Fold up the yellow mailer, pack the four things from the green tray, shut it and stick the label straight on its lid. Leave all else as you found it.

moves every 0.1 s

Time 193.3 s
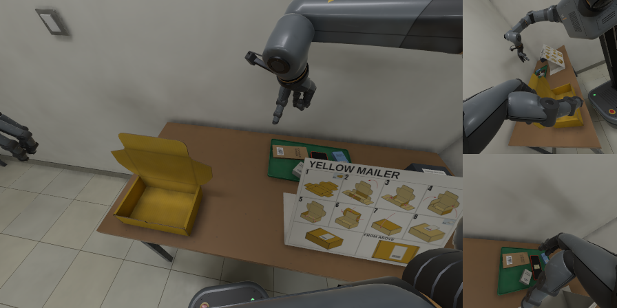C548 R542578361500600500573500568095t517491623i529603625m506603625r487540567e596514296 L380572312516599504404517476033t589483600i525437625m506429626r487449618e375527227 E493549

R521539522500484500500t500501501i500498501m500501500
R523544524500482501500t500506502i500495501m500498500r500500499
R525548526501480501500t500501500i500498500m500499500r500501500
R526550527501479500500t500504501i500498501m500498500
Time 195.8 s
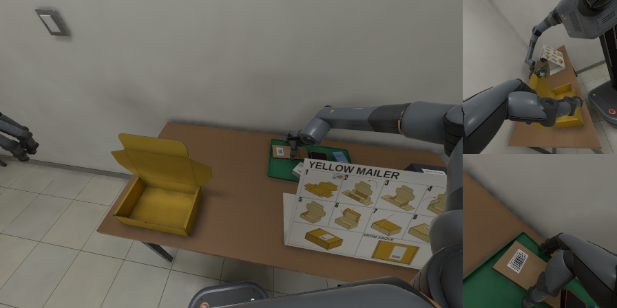C548 R567648389500600500510500600091t517493624i528600625m506601625r487541567e599546304 L380572312516599504404516476033t589483600i525437625m506429626r487449618e375527226 E493549

R500513500
hold
hold
hold
Rt500505500i500495500m500496500
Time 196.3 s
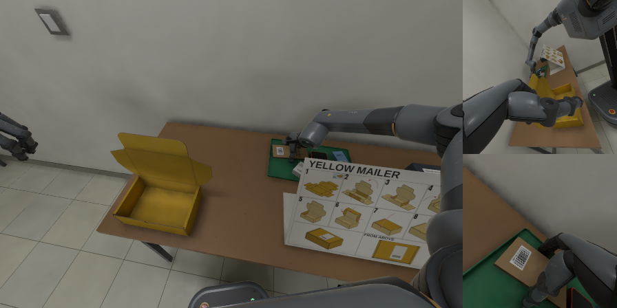C548 R567651389500600500510500600091t517493624i528600625m506601625r487541567e598547305 L380572312516599504404516476033t589483600i525437625m506429626r487449618e375527227 E493549

R500501500
hold
Rt500504500i500496500m500495500
Rt500504500i500496500
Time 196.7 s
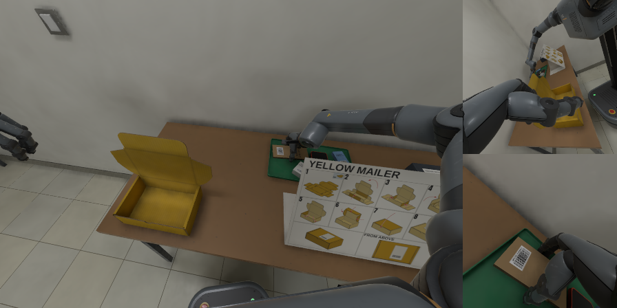C548 R567651389500600501510499600081t517498624i528595625m506598625r487541567e598547305 L380572312516599504404516476033t589483600i525437625m506429626r487449618e375527227 E493549

Rt500504500i500496500m500495500
Rt500504500i500496500m500495500
Rt500499500i500501500m500495500
Rm500495500
Rm500495500
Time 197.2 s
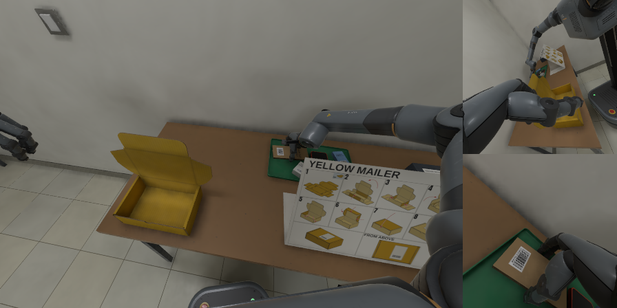C548 R567651389500600501510499600077t517499624i528593625m506592624r487541567e598547305 L380572312516599504404516476033t589483600i525437625m506429626r487449618e375527227 E493549

Rt500505500i500497500m500498500
Rt500512501i500494500m500497500r500500498
Rt500517501i499492501m500494500r500500497
hold
Rt501515500i499492501m500492500r500500497
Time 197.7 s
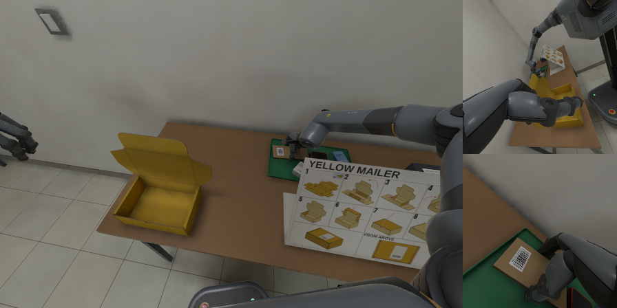C548 R567651389500600500510499600073t516502624i528592625m506592624r487541564e598547305 L380572312516599504404516476033t589483600i525437625m506429626r487449618e375527227 E493549

R500501500r500500497
hold
Rr500500497
hold
hold
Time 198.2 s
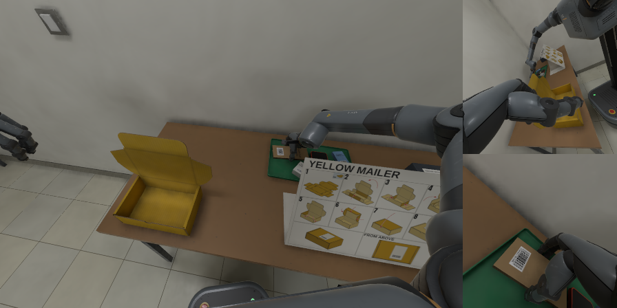C548 R567651389500600501510499600073t516502624i528591625m506592624r487541560e598547305 L380572312516599504404516476033t589483600i525437625m506429626r487449618e375527227 E493549

R500490500r500501497
R500478499
R499466500
R494461498
